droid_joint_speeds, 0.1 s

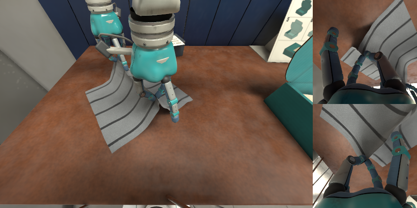R joints 99 17 -104 104 89 -59 160, 325 5 98, 2 -1 -100, 57 -82 2, 0, tips 0 -5 123, 76 0 122, 0 7 123, -75 0 122. L joints 87 35 -99 79 -82 64 4, 508 141 97, 0 0 -100, 58 -82 0, 0, tips 0 5 123, 76 0 122, 0 -7 123, -75 0 122. Torso joints 501. Base. Head 0 52. Camera 152 1 287, 62 0 -79, 0 -100 0

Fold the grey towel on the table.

[0.12, 0.30, 0.05, 0.17, 0.12, -0.11, -0.33, 1.00, 0.000, 0.000, 0.000, 0.000, 0.000, 0.000, 0.000, 0.000, 0.000, 0.000, 0.000, 0.000, 0.12, 0.03, 0.07, 0.06, 0.02, 0.01, 0.24, 1.00, 0.000, 0.000, 0.000, 0.000, 0.000, 0.000, 0.000, 0.000, 0.000, 0.000, 0.000, 0.000, 0.004, 0.000, 0.000, 0.00, 0.00, 0.00]
